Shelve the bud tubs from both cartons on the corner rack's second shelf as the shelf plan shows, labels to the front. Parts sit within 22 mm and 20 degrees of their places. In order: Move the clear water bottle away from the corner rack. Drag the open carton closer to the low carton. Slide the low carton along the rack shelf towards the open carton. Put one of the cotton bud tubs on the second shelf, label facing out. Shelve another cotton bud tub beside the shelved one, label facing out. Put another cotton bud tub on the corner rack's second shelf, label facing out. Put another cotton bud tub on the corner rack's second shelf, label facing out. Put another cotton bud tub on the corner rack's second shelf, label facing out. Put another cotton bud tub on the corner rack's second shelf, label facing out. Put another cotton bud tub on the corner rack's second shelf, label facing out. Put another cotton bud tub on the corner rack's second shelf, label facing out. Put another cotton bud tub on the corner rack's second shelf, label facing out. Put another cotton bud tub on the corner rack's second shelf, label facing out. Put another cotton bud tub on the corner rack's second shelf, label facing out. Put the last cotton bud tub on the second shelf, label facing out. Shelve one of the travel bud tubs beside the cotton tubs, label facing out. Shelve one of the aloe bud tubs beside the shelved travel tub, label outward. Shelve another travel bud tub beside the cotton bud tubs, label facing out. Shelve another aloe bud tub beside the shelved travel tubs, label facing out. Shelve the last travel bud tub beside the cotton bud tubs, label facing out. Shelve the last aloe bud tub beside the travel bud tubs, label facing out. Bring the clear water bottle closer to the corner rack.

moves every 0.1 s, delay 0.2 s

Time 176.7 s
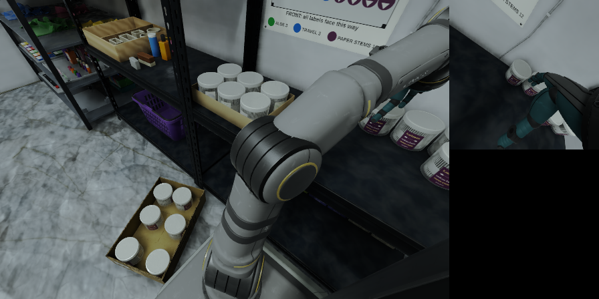C547 R597575349488599503579508561081t513476596i517602596m504603597e519551293 E452547

R411495521500474502500
R411499519500474501500
R410503519499474501500
R411508518499475501500
R411512518499475501500
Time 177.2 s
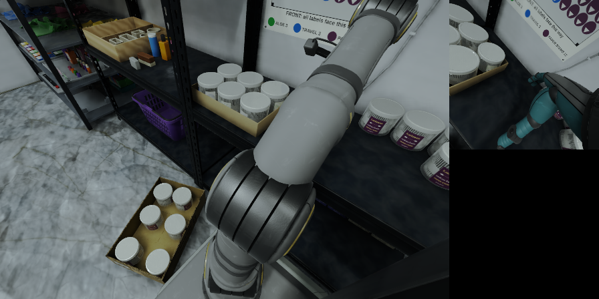C547 R559573358484599498548509587081t513476596i517602596m504603597e512549277 E452547

R412518518499476500500
R413523518499477499500
R415529518499477499500
R417534517499478499500
R420540517499478499500
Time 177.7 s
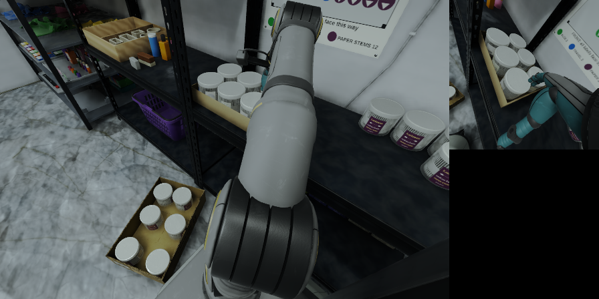C547 R524579365487599491517511598081t513476596i517602596m504603597e511550269 E452547

R422545517499479498500
R426550518499480498500
R429555518499481497500
R433560518499482497500
R436564517499483497500
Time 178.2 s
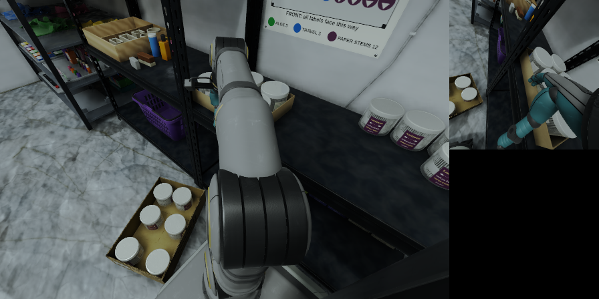C547 R493596372493599487489513599081t513476596i517602596m504603597e511550273 E452547

R440567517500484498500
R444569517500485498500
R447572517500486498500
R450574517500487498500
R453576517501488498500
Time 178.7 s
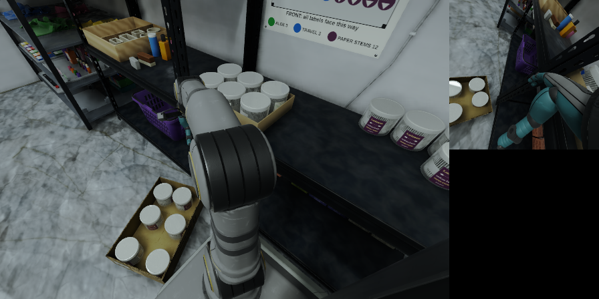C547 R469621378501599485467515593081t513476596i517602596m504603597e505550288 E452547

R456578517502488499500
R458579516502489499500
R460581516503490500500
R461581515503491500500
R463582514504491501500
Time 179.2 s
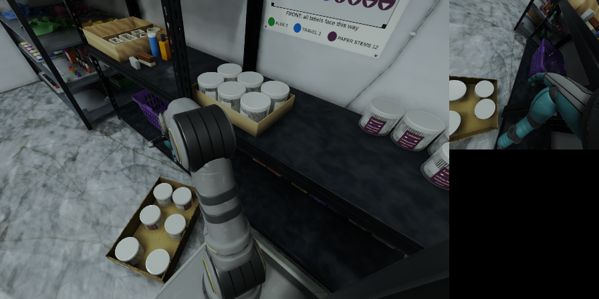C547 R451651384506599486452515587081t513476596i517602596m504603597e495557308 E452547

R464583512505492502500
R466584511505493503500
R466584509506494504500
R467582507507495504500
R471574505507496505500
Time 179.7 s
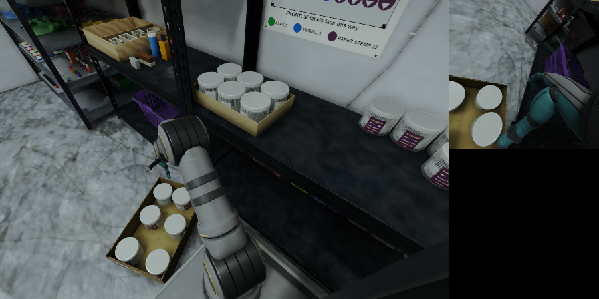C547 R436683389506599491443511581081t513476596i517602596m504603597e483576326 E452547

R476561504507497504500
R485540503
R493521503
R498508502502500501500
hold
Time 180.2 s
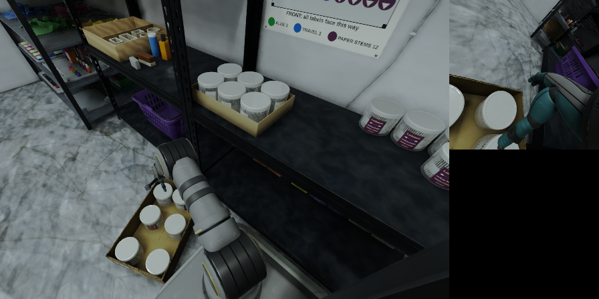C547 R426708390501600499438502579081t513476596i517602596m504603597e474599333 E452547

hold
hold
Rt500505503i500496503m500494504
hold
Ri500496503
Ri500497502
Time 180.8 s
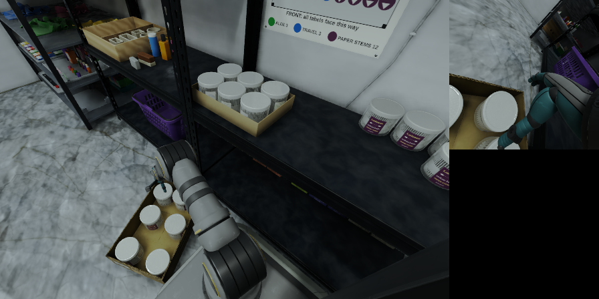C547 R425709391500600500438500579081t513476596i517602596m504603597e474601334 E452547

Rt500501501
Rm500499500
Rt500503501i500496502m500497501
Rt500501500i501500500m499500500
Rm500501500
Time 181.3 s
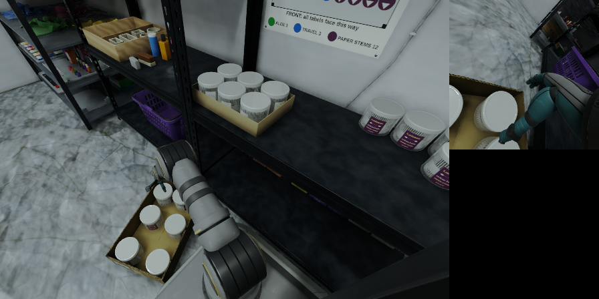C547 R425709391500600500438500579081t513482599i517597600m504597601e474601334 E452547

Ri500502499
Rt500499500
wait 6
R507500487500503500500t501495497i500505497m500506496
R514500473500506500500t500494496i500506496
R523500455500510500500t498495497
R529500443500513500500t499498498
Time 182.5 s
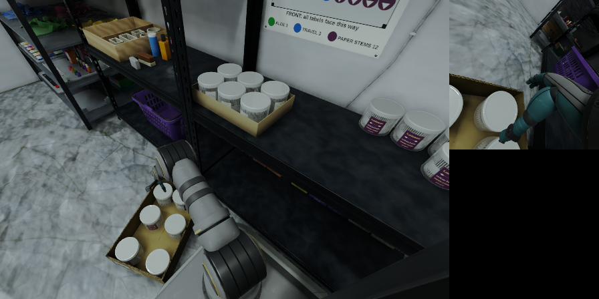C547 R425709391500600500438500579081t513482599i518597600m504597601e473600333 E452547

R534500436500515500500t500499499
R536500433500516500500
R536500434500516500500
R534500436500515499500
R529500446500513499500
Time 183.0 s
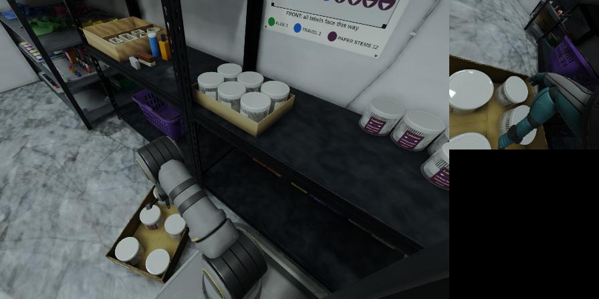C547 R436709369500600500453500588081t513476596i518602596m504603598e467590324 E452547

R523500458500510499500
R514500474
R507500487499503500500
hold
hold
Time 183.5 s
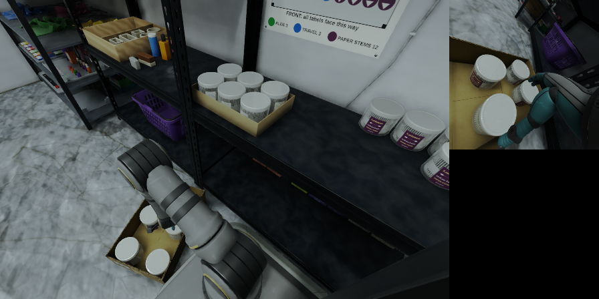C547 R447710349500600501468499595081t513476596i518603596m504603598e463585317 E452547

hold
R500513500
R500526500
R500537500
R500539500
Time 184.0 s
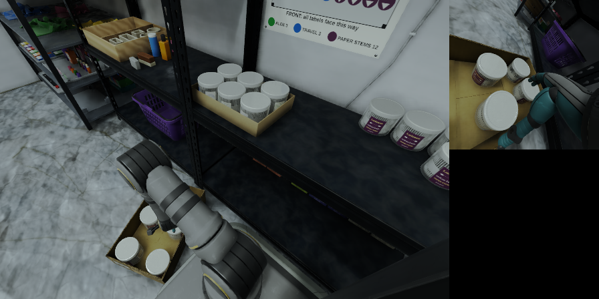C547 R448711348500600500469500595081t513476596i518603596m504603598e463585317 E452547

R500537500
R500534500
R500529500
R500523500t500502502i500497502m500496502
R500515500t500505503i500495503m500494503
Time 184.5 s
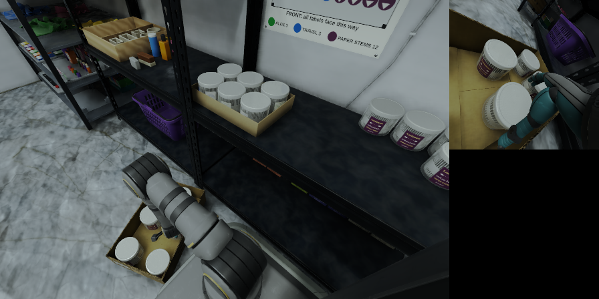C547 R448726348500600500469500595081t513476596i518603596m504603598e459599321 E452547

R500508500i500495504m500495504
Ri500496503m500495503
R500501500t500502501i500495503m500495503
Rt500502501i500497501m500494503
Rt500502501i500499500
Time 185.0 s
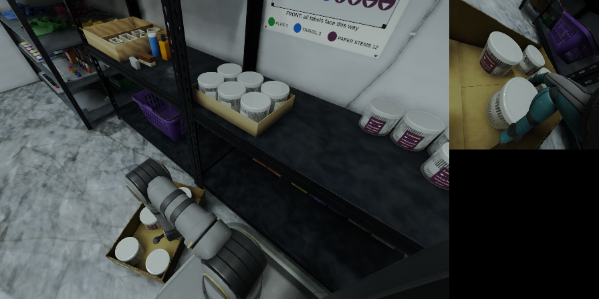C547 R448731348500600500469500595081t513481599i518597600m504596602e458606321 E452547

Rt500502502m500495502
Rt500503502m500495501
Rt500504502i500501500m499500500
Rt500506503m500502500
Rt500504501i500499500m500497501
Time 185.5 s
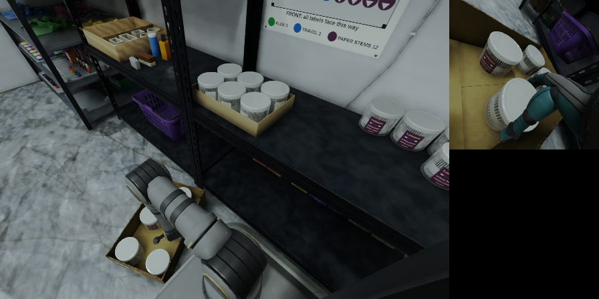C547 R448731348500600500469500595081t513484601i518596600m504589605e458606321 E452547

Rt500509502i500495502m500494501
Rt500508502
Rt500507502i500496502m500494501
R500497500t500507502i500496501m500493501
R500490500t500508502
R500479500t500510502i500495502m500492501
R500465500t499512503i500495502m501492501
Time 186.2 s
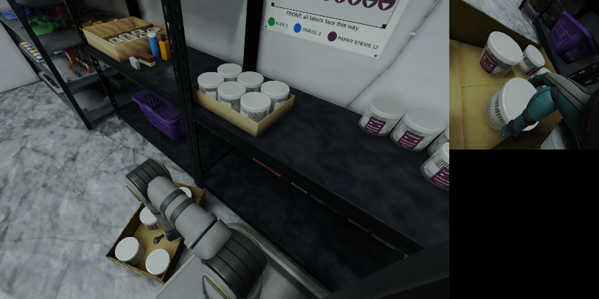C547 R448731348500600500469500595081t513489603i518594601m503590605e458606321 E452547

R500452500
R500441500t499513502i499493502m501490501
R500439500
R500443500
R500457500
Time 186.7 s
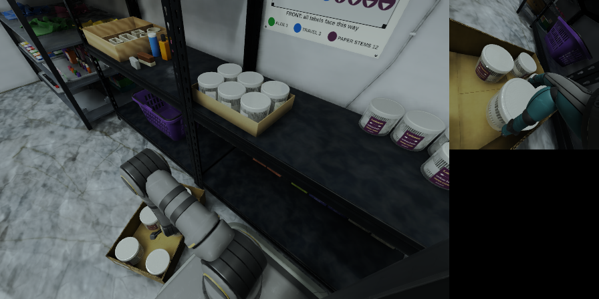C547 R448717348500600500469500595081t513490603i518592602m503590605e461592319 E452547

R500474500
hold
Rt498510502i499491503m501487501
hold
hold
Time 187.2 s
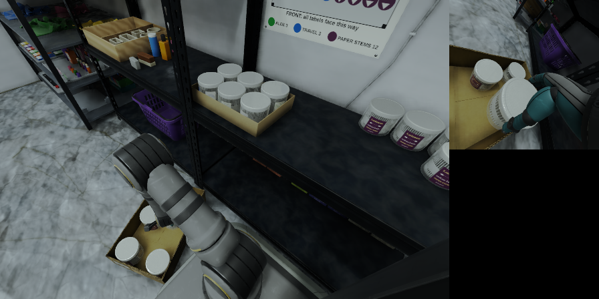C547 R448701348500600500469500595081t514493604i518594601m503591605e466577313 E452547

R502497502
R508486512499498499500t499513502i499493502m502489501
R516471525497495499500
R523453536496494499500
R527440540495493500500
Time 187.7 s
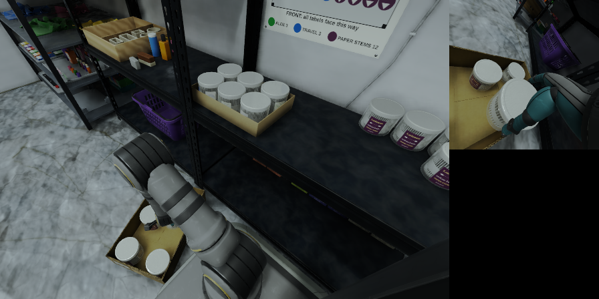C547 R448701349500600500468500595081t513490603i518592601m503590605e467576313 E452547

R528429538496495500500
R527422532497497500500
R525418525498500501500
R524415520499502501500
R524414515499504501500
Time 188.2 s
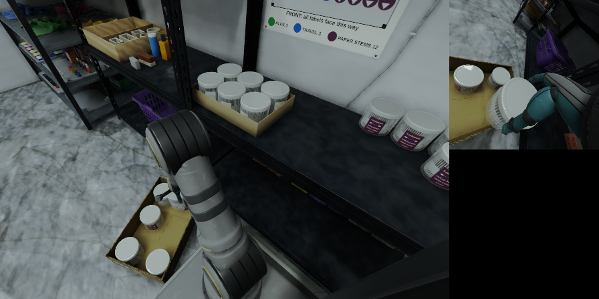C547 R457678362500600494461506592081t513492603i518593601m503591605e487561310 E452547

R524414511499506501500
R525414507499508501500t498510502i499492503m501487502
R526415504499510502500
R528415501499511501500
R531416499500513501500
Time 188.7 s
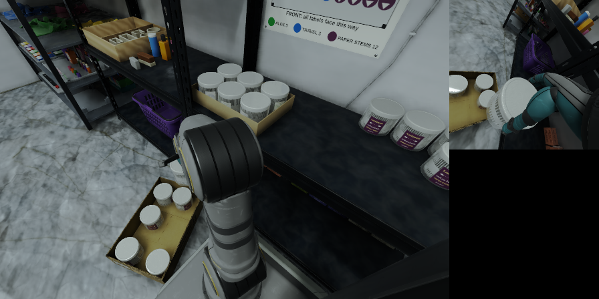C547 R467645368499600493466506594081t513491603i518593601m503591605e503550290 E452547

R534417497500515500500
R538419495499517500500
R542422493499520499500t500513503i499494502m501490501
R547425490498522498500
R553430488498524498500
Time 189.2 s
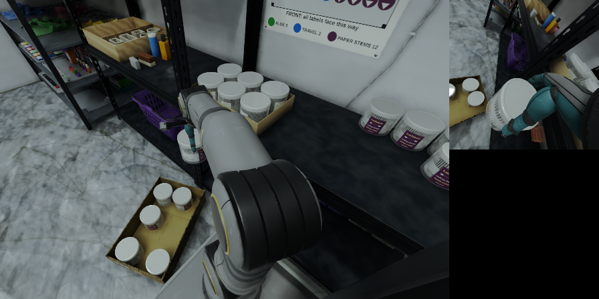C547 R479612368496600493483506598081t512489603i518592602m503589606e513550273 E452547

R558435487498526498500
R565443486497528497500
R570451486496529497500
R576460485496531497500
R579468485496531497500
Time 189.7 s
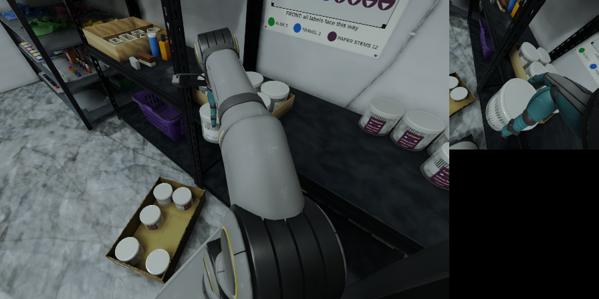C547 R500585363496600492515509598081t512489603i518592602m503589606e515551265 E452547

R583478485496532497500
R585486485496532497500
R587494486496532498500
R587500486496531498500
R588506487497530498500
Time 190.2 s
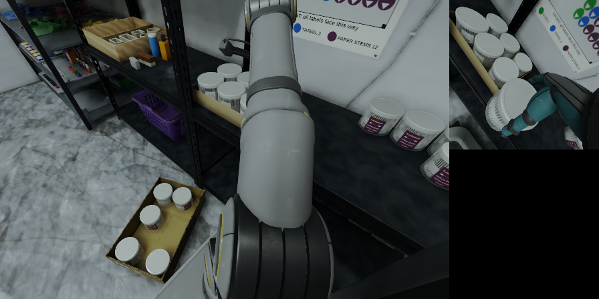C547 R528573358495599489551512585081t512489603i518592602m503589606e513551267 E452547

R588510488498530497500
R588514489500529497500
R587516489501529497500
R587519489502528496500
R586520490503528495500
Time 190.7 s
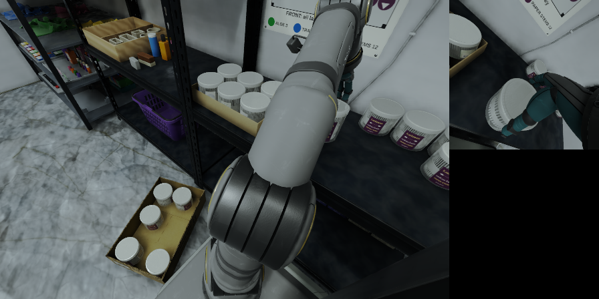C547 R566574351491599488584514553081t512489603i518592602m503589606e512549277 E452547

R586521490505527493500
R585522491506526491500t501514503i499495502
R580524494505521491500
R573527497504516492500
R560529501503510495500
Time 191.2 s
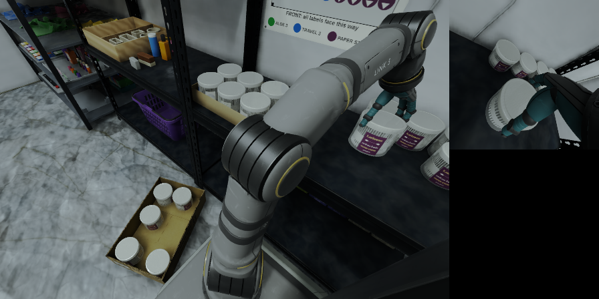C547 R596581347493600494597508522081t512489603i518592602m503589606e517552295 E452547

R547529504
R532526505
R521522505e515509507
R511514503
hold
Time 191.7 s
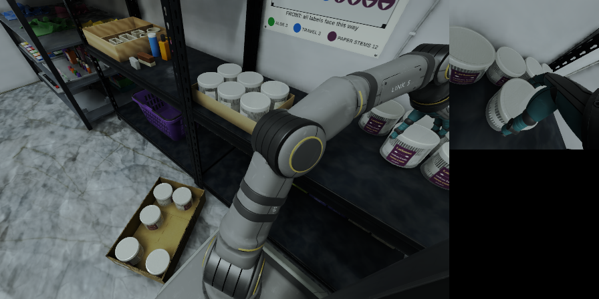C547 R623592347499600500600501504081t514489603i518593602m503590606e528559308 E452547

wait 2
Rt498513502i499493502
hold
Rt499506501i500497501m501495500
R500500501t500499500i500500501m500499500
Rt500497500i500501500m500500499
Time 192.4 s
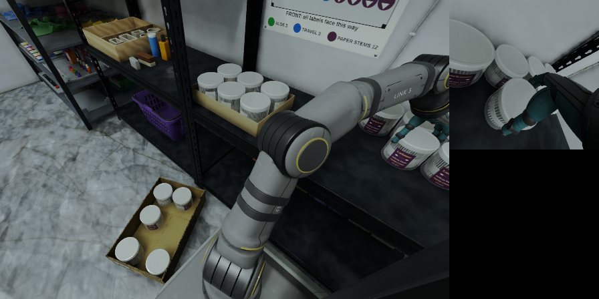C547 R626595347500600500600500504081t513491603i517593601m503590605e530560308 E452547

Rt500497499i500500499m500501499
Rt500499500i500500499m500502499
Rt501500500i500502498m500502499
Rt501494496i500509494m500508495
Rt500490493i500509494m500509494
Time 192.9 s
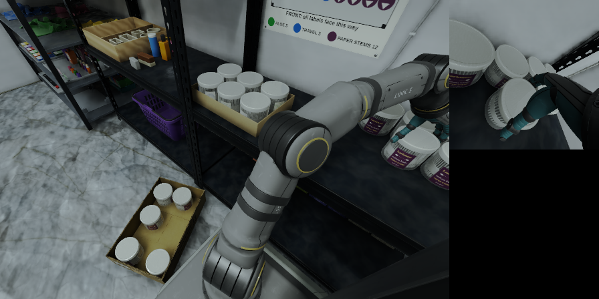C547 R626595347500600500600500504081t513485602i517595600m503593604e530560308 E452547

R499494500t499492494i500506496m500506496
R499484500t499498498i500501500m500501499
R496475499t499500500m501501499
R490469498i500498502
R484469497t500498499m500502498
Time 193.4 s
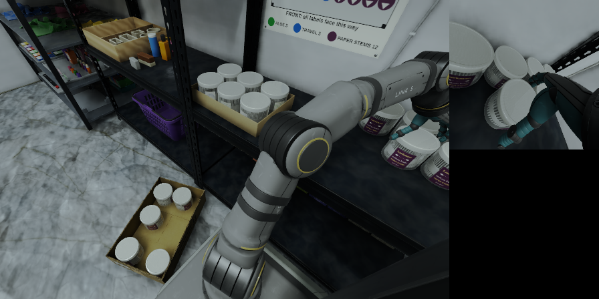C547 R626593347500600500600500504081t513478596i517604595m503601599e530560308 E452547

R480471496
R482478497
R488487498m500501500
hold
hold
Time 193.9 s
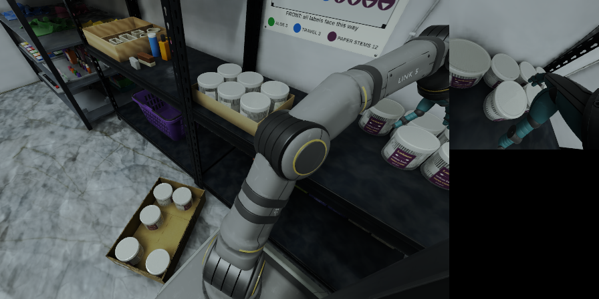C547 R620582346500600500600500504081t513476596i517602596m503602597e528558306 E452547

hold
R499499500
R496499501
R480501504499500503500
R460502508498500506500
R438504511498499510500
R423503512497498511500
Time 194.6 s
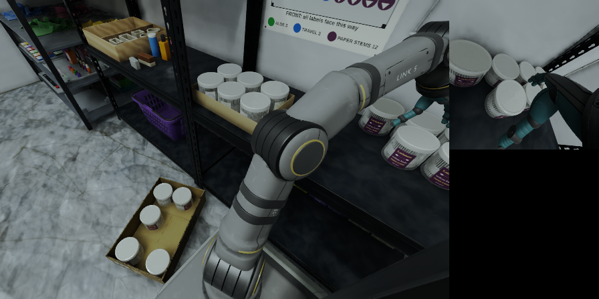C547 R618582346499600500600501504081t513476596i517602596m503603597e526557305 E452547

R414502511497496511500
R411501510496495509500
R410500508496494507500
R409500507495492505500
R408500506495491503500
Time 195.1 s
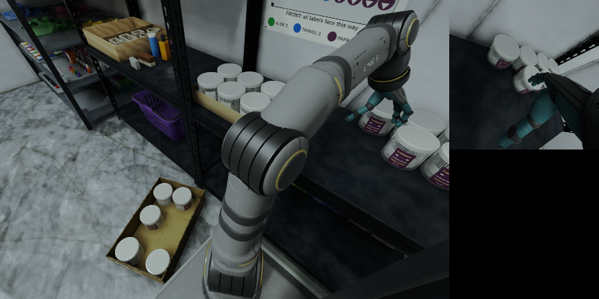C547 R589583350487599497599513507081t513476596i517602596m503603597e515551294 E452547

R408502506495490502500
R408505505495490500500
R409508505495490499500
R409513505496489498500
R410518505496488497500
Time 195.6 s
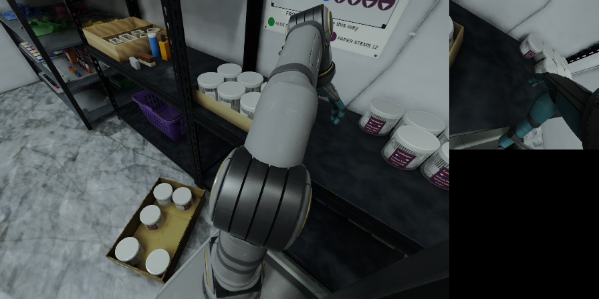C547 R554584352484598489597518518081t513476596i517602596m503603597e512549277 E452547

R411524505497488496500
R413530506497488496500
R416537506498488495500
R419543507498488495500
R423549507499488495500
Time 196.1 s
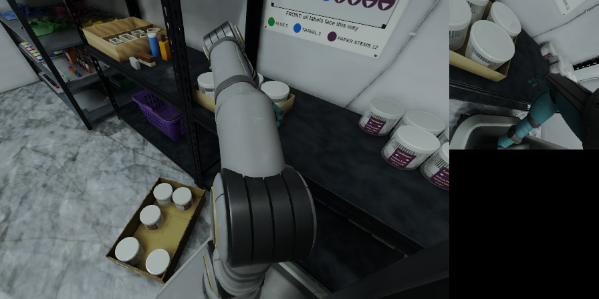C547 R519591354491598482594514532081t513476596i517602596m503603597e511550274 E452547

R426553507500488495500
R430558507500488496500
R434562507501489496500
R438566507501489497500
R441569506502489497500
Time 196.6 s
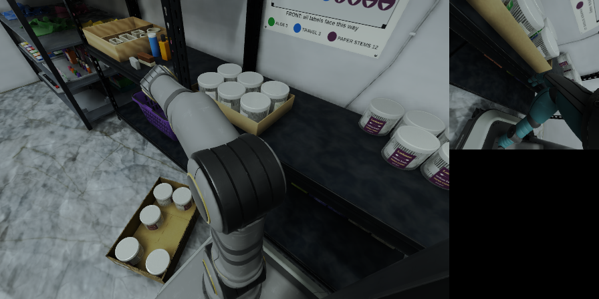C547 R489610356502598480588507546081t513476596i517602596m503603597e505549284 E452547

R444571506502489498500
R446573506503489498500
R449575506503490499500
R451576506504490500500e458533538
R453577506504489501500
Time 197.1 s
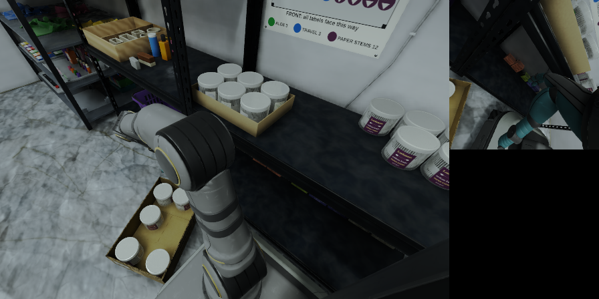C547 R468634359509598483581502558081t513476596i517602596m503603597e492555300 E452547

R453577505504488501500
R453577504504488502500
R453577503504488503500
R453576502504487505500
R452575501505486506500e462556509
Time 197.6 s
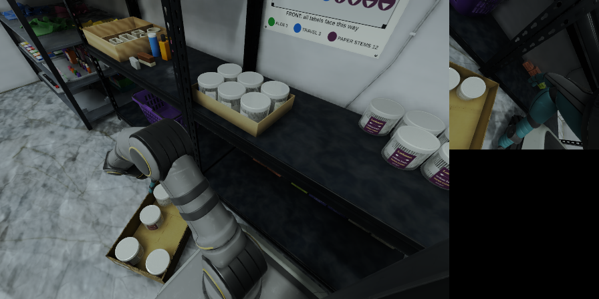C547 R447667361512599489571499571081t513476596i517602596m503603597e474570313 E452547

R450573499505484507500e466557504
R449570497505483508500
R452561496504484508500
R459549496503486508500
R472531498
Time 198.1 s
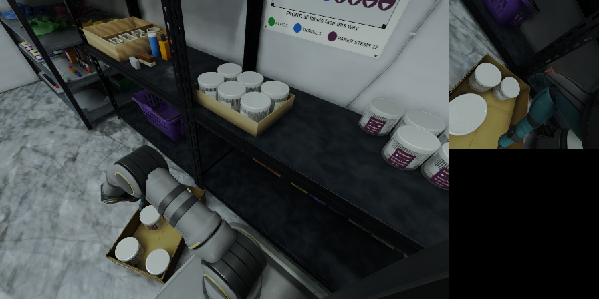C547 R428697361507600497556499583081t513476596i517602596m503603597e459592316 E452547

R485516500
R494505501501498502500
hold
hold
hold
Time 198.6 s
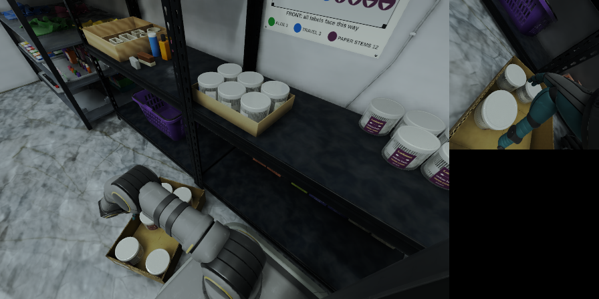C547 R417710359501600499546500589081t513476596i517602596m503603597e454604315 E452547

hold
R500513500
R500526500
R500536500
R500538500
R500537500
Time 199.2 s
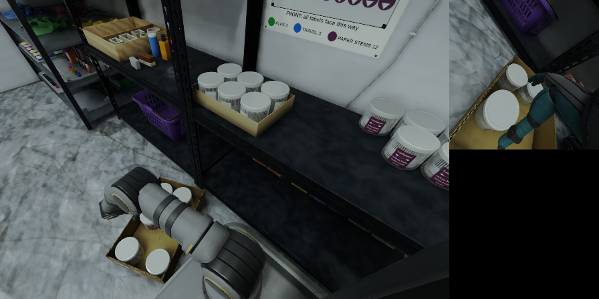C547 R416713360500600500546500589081t513476596i517602596m503603597e453606314 E452547

R500534500
R501529500
R501523500t500502501i500496502m500497502
R500515500t500505503i500494504m500494504
Ri500494504
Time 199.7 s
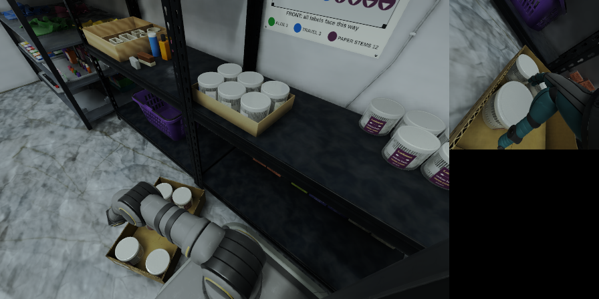C547 R416726360500600500546500589081t513476596i517602596m503603597e452620314 E452547

Ri500495503m500494503
R500501500t500502501i500494503m500495503
Rt500502501i500499500m500495503
Rt500502502m500495503
Rt500503501m500495502
